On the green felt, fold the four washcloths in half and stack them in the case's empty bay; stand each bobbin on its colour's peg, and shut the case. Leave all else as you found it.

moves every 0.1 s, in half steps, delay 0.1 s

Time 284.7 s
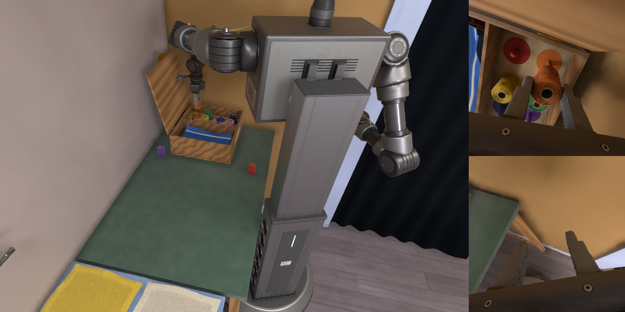C541 R609702551476572565593498536050e653667444 L456709596500600500509500600037e453606544

hold
L500500500
hold
hold
L500508500
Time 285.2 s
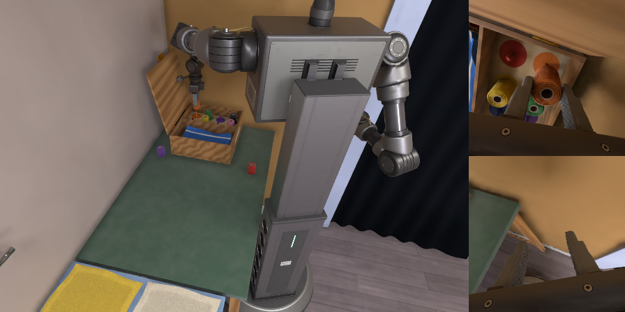C541 R609702551476572565593498536050e653667444 L456710596500600500509500600037e453606544

L500518500
L500524500
L500526500
L498526500
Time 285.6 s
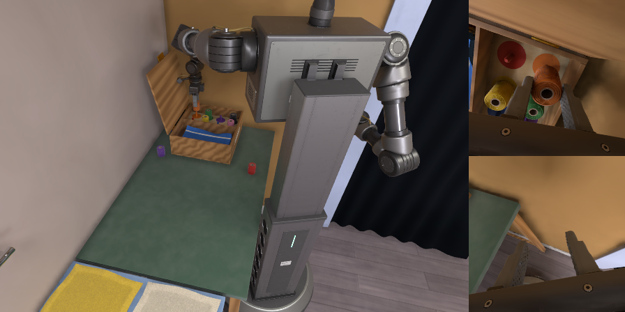C541 R609702551476572565593498536050e653667444 L456713596500600500509500600037e456610544

L498524500
L500522500
L500522498
L502520500
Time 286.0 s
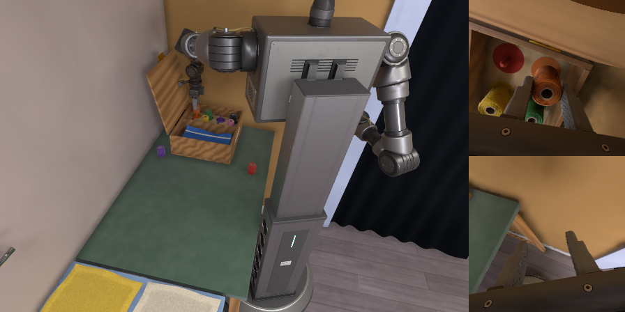C541 R609702551476572565593498536050e653667444 L456718596500600500509500600037e459614544

L500516500
L500516500
L500514500
L500512500
